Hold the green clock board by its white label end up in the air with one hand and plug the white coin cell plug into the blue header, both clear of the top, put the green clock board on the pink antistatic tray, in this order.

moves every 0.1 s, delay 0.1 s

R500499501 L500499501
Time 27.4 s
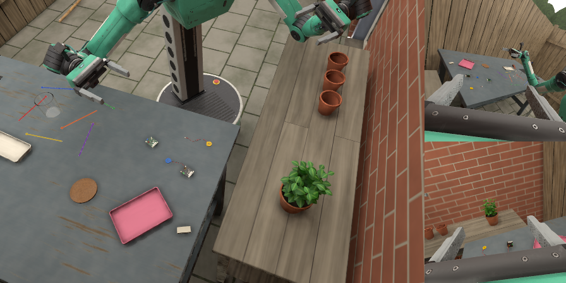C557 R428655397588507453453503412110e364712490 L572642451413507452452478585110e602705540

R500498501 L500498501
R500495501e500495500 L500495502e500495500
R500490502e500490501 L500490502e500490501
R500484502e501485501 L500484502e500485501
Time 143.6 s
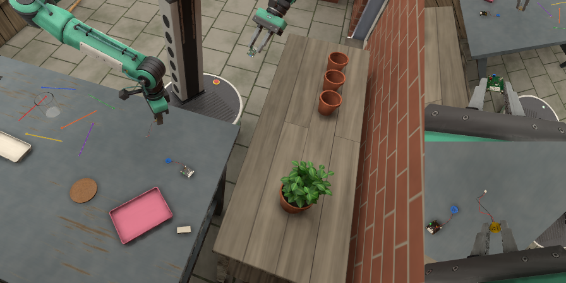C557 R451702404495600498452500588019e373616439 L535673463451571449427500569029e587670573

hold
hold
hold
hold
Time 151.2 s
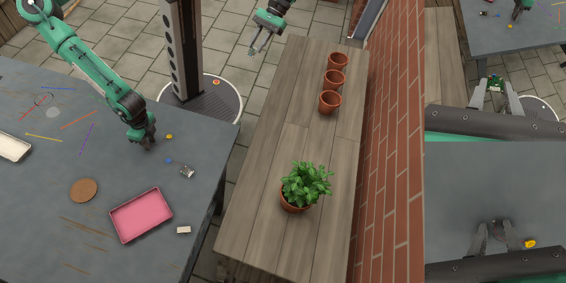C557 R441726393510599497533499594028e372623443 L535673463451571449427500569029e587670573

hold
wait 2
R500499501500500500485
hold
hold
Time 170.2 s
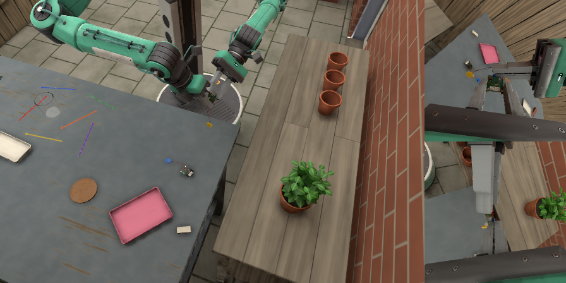C557 R496674397552585502576454454001e383627436 L497669403448540424431428510029e559666530

R503498507
R503498507
R503498508
R504497509
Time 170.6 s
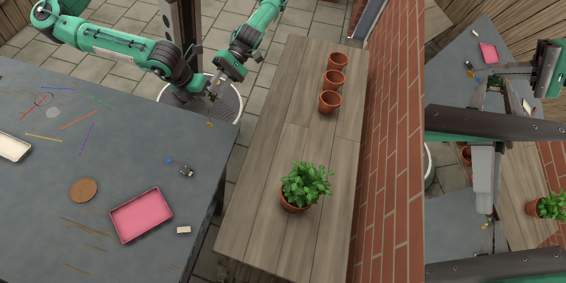C557 R496674397552585501576454454001e383627436 L498669404448540425431428510029e559666530

R504497510
R504497510
hold
hold
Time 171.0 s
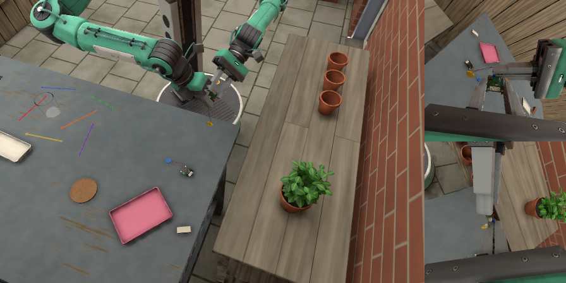C557 R497674398552586500576454454001e383627436 L498669404448540425431428510029e559666531

hold
hold
hold
hold
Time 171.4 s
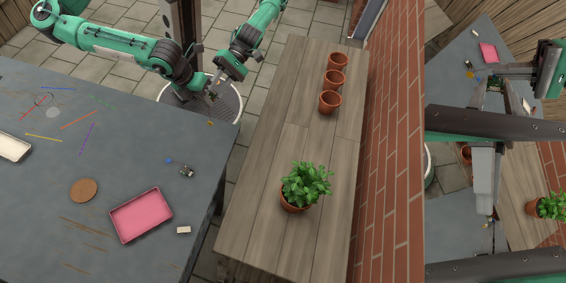C557 R497674398552586500576454454001e383627436 L498669404448540425431428510029e560666531

R503499506
R502499504
R500499502
R500499501
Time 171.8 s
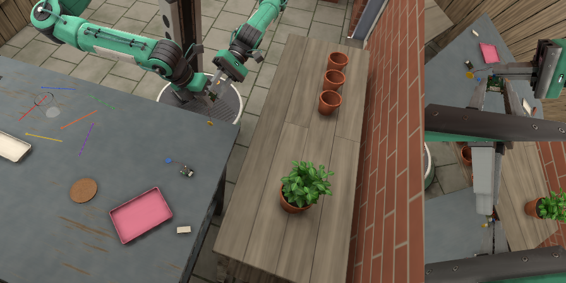C557 R497674397552586501576454454001e383627436 L498669404448540425431428510029e559666531

R500500501 L499500499500500500500
R500500501501500500519
hold
R500499501
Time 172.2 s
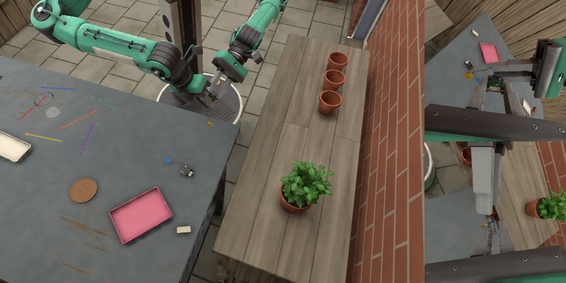C557 R496674397552585502576455453020e384627436 L497669403448540425431428510029e559666530

L500499501
hold
R499498500
R496496498
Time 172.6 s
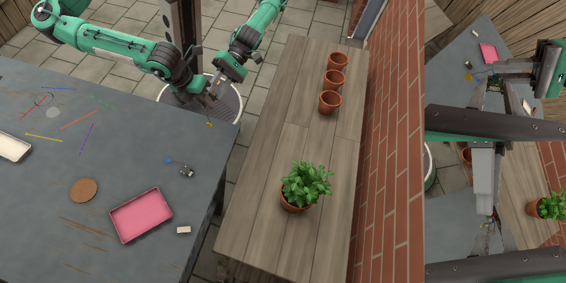C557 R496674397552585502576455454020e384627436 L497669403448540425431428510029e559666530

R489489494
R484483491
R483482491e489484500
R487486493e492487500
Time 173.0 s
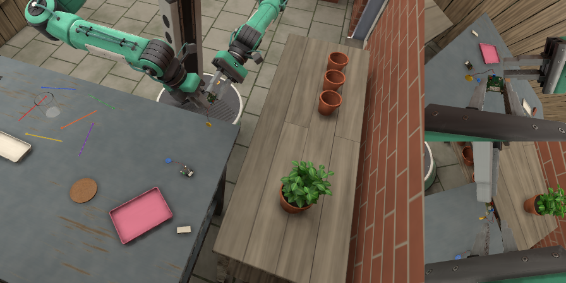C557 R492669393552585502576455454020e381624436 L497669403448540425431428510029e559666530

R493492497
R498497500
hold
hold
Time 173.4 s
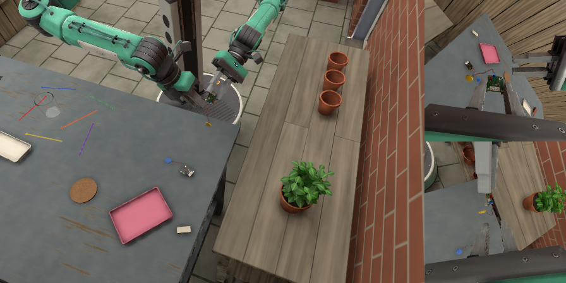C557 R489667392552585502576455454020e379620436 L497669403448540425431428510029e559665530

R501499503503500499500 L501499502498502497500
R503499505508500499500 L502499503496504494500
R504499506513500498500 L503499504494507491500
R505498507516500498530 L504499505492509489500
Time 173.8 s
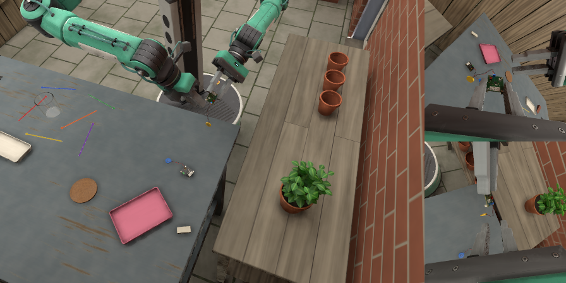C557 R490667393553584509576458450020e380621435 L498669403447540425428433515029e561665530

R505497508517500497500 L504498505491509487500
R505496508517500497500 L504499505492509487500
R505496509518500497500 L504498505492509487500
R505497508518500498500 L505499505492509488500
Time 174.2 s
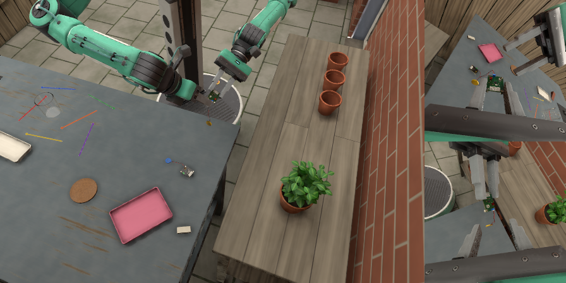C557 R491666395556578529574469441050e384625434 L499669405445542427420450532029e568661528

R505497508518500498500 L504499505492509488500
R505497508518500497500 L504499505492509487500
R506497509518500497500 L503499505491510487500
R506498509516500498500 L504498505491510487500
